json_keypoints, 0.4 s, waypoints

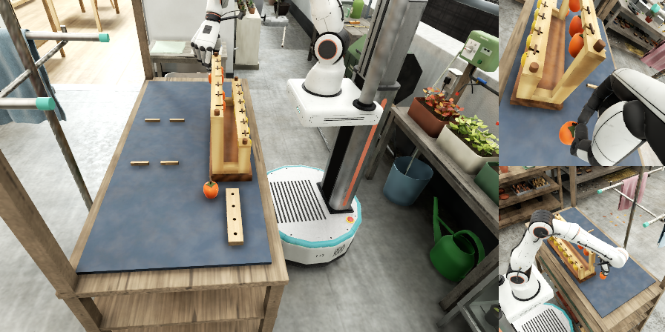R 512 -184 957, -5 -4 -100, 47 88 -6, 0, tips 25 55 154, 26 75 157, 9 64 89, -14 61 79, -31 59 72. Base. Camera 564 1107 1484, -15 -75 -64, -99 14 6
{"arm": {"points": [518.6, -178.8, 1076.5, 507.7, -192.5, 957.4, 517.2, -175.0, 956.2], "thumb": [24.6, 54.9, 154.4], "index": [26.4, 75.2, 156.8], "middle": [8.8, 64.5, 88.9], "ring": [-14.0, 60.9, 79.4], "little": [-31.2, 59.4, 72.5]}, "base": [0.0, 0.0, 0.000]}

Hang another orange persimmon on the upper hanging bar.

{"arm": {"points": [535.3, -112.6, 1224.3, 503.6, -136.8, 1110.7, 519.4, -125.5, 1105.7], "thumb": [25.6, 60.4, 151.8], "index": [27.4, 70.0, 153.8], "middle": [8.7, 64.5, 88.8], "ring": [-14.2, 60.7, 79.3], "little": [-30.7, 59.4, 72.5]}, "base": [-0.1, -0.1, 0.000]}
